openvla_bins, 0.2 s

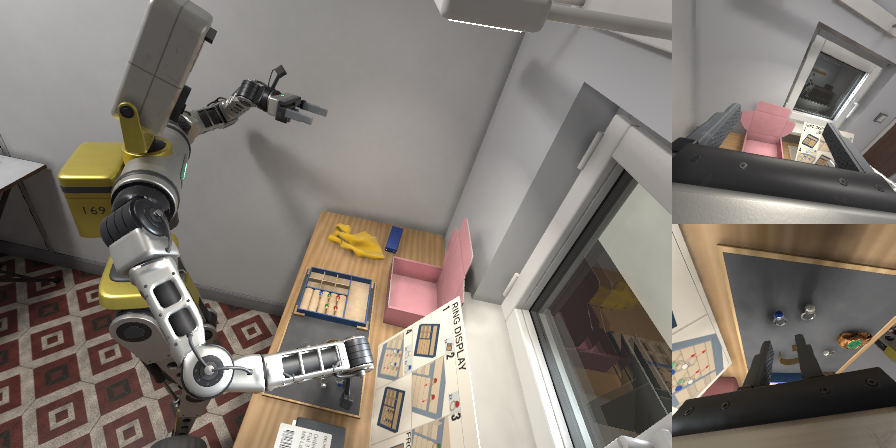R 12 368 924, -14 49 86, -98 3 -18, 30. L -56 -301 1012, 92 35 -16, -31 42 -85, 110. Base. Camera 903, 12 -79 -60

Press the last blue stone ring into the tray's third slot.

130 137 121 135 136 141 70 128 128 128 128 128 128 255 128 128 128
